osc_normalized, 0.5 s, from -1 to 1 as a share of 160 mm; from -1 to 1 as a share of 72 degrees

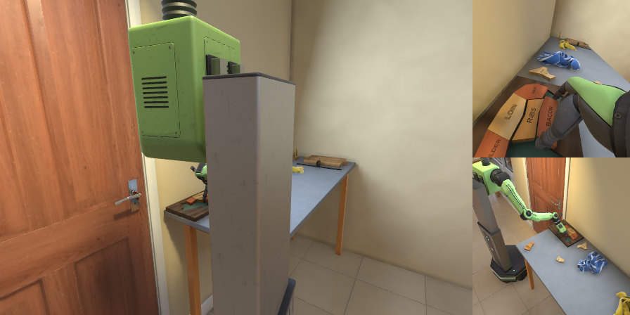R 373 -626 931, 32 -14 -94, -35 -94 2, 59, tips 15 -4 125, 15 95 126, 6 45 63, -10 44 55. Base. Camera -261 425 1420, 41 -88 -23, -91 -42 -2

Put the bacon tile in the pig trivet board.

[0.030, -0.012, -0.047, 0.009, -0.004, 0.008, 0.09, 0.000, 0.000, 0.000, 0.000, 0.000, 0.000, 0.000, 0.000, 0.000, 0.000, 0.000, 0.000, 0.000, 0.000, 0.000]
